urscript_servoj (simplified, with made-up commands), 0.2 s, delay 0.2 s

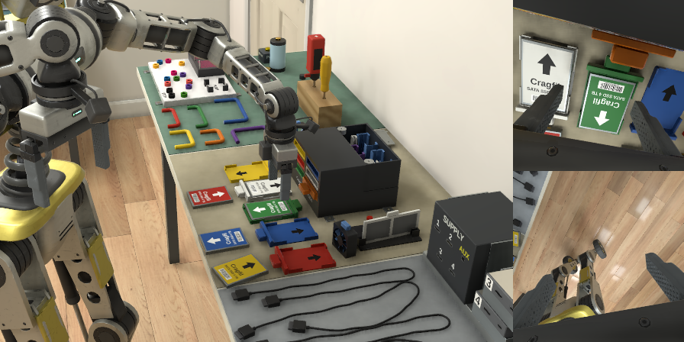R joints 11 116 16 118 -54 100 -131, 290 -350 413, 0 0 -100, -29 -96 0, 110. L joints 62 51 -80 92 -108 78 -109, 454 273 61, 0 0 -100, 50 -87 0, 83. Torso joints 473. Base. Camera 744 -1128 931, -21 84 -50, 97 24 1
right: servoj([0.1925, 2.0169, 0.2739, 2.0661, -0.9467, 1.7409, -2.2790])
right: rq_move(0)
left: servoj([1.0780, 0.8947, -1.3983, 1.6014, -1.8820, 1.3678, -1.9111])
left: rq_move(63)
set_torso([0.473])
set_base([0.000, 0.000, 0.0000])

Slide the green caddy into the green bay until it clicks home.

right: servoj([0.1934, 2.0158, 0.2730, 2.0660, -0.9470, 1.7414, -2.2792])
left: servoj([1.0576, 0.8222, -1.4125, 1.5284, -1.9087, 1.3370, -1.9054])
set_base([0.000, 0.000, -0.0001])
